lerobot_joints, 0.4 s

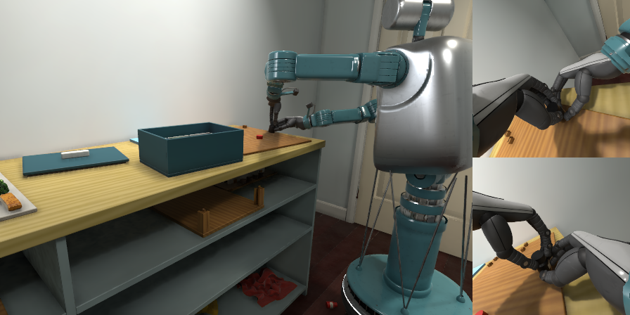R joints 66 -4 -84 74 -16 -46 152, 581 223 829, 28 89 -37, 95 -30 0, 22, tips 16 29 124, 24 67 126, 7 65 125. L joints 104 57 -98 102 81 -46 13, 581 230 859, 0 0 -100, -81 59 0, 18, tips 17 -31 123, 24 -62 124, 5 -65 124. Torso joints 198. Base. Camera -435 1174 1068, 78 -56 -27, -58 -81 2
{"right_j1.pos": 66.0, "right_j2.pos": -4.5, "right_j3.pos": -83.8, "right_j4.pos": 74.0, "right_j5.pos": -15.8, "right_j6.pos": -45.6, "right_j7.pos": 152.2, "right_grip.pos": 23, "right_thumb_x.pos": 15.6, "right_thumb_y.pos": 28.7, "right_thumb_z.pos": 123.9, "right_index_x.pos": 23.7, "right_index_y.pos": 67.0, "right_index_z.pos": 125.6, "right_middle_x.pos": 6.6, "right_middle_y.pos": 65.0, "right_middle_z.pos": 125.1, "left_j1.pos": 103.9, "left_j2.pos": 57.1, "left_j3.pos": -98.4, "left_j4.pos": 102.1, "left_j5.pos": 80.7, "left_j6.pos": -45.9, "left_j7.pos": 12.6, "left_grip.pos": 19, "left_thumb_x.pos": 17.5, "left_thumb_y.pos": -30.8, "left_thumb_z.pos": 123.0, "left_index_x.pos": 23.6, "left_index_y.pos": -62.3, "left_index_z.pos": 123.9, "left_middle_x.pos": 5.2, "left_middle_y.pos": -65.0, "left_middle_z.pos": 124.4, "t1.pos": 197.8, "forward.pos": 0.0, "left.pos": 0.0, "turn_left.pos": 0.0}

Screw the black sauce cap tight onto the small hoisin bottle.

{"right_j1.pos": 66.0, "right_j2.pos": -4.6, "right_j3.pos": -83.9, "right_j4.pos": 73.9, "right_j5.pos": -15.8, "right_j6.pos": -45.4, "right_j7.pos": 152.2, "right_grip.pos": 15, "right_thumb_x.pos": 16.7, "right_thumb_y.pos": 34.4, "right_thumb_z.pos": 122.7, "right_index_x.pos": 22.9, "right_index_y.pos": 61.3, "right_index_z.pos": 124.5, "right_middle_x.pos": 6.6, "right_middle_y.pos": 62.5, "right_middle_z.pos": 124.3, "left_j1.pos": 102.4, "left_j2.pos": 56.5, "left_j3.pos": -96.4, "left_j4.pos": 97.7, "left_j5.pos": 92.1, "left_j6.pos": -46.2, "left_j7.pos": -6.1, "left_grip.pos": 3, "left_thumb_x.pos": 17.5, "left_thumb_y.pos": -61.1, "left_thumb_z.pos": 110.0, "left_index_x.pos": 21.6, "left_index_y.pos": -49.3, "left_index_z.pos": 119.9, "left_middle_x.pos": 5.2, "left_middle_y.pos": -47.9, "left_middle_z.pos": 117.4, "t1.pos": 197.9, "forward.pos": 0.0, "left.pos": 0.0, "turn_left.pos": 0.0}
